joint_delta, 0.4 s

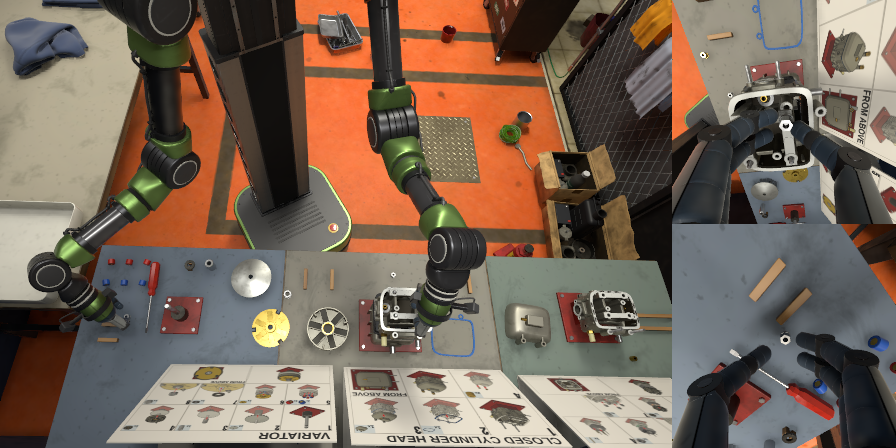R joints 67 11 82 40 -90 95, 324 -618 50, 0 0 -100, -94 -33 0, 25, tips 0 -22 145, 12 20 147, -12 20 147. L joints -16 38 75 17 -76 154, 703 14 249, 0 1 -100, 74 -67 0, 14, tips 0 15 146, 12 -15 147, -12 -18 146. Torso joints 712. Base. Camera 740 -253 1080, -34 23 -91, 48 88 4

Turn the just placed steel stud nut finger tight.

R500500501500500500501t500500501i500500500m500500500 L500500500500500500486t500491499i500510498m500501500 B500500500
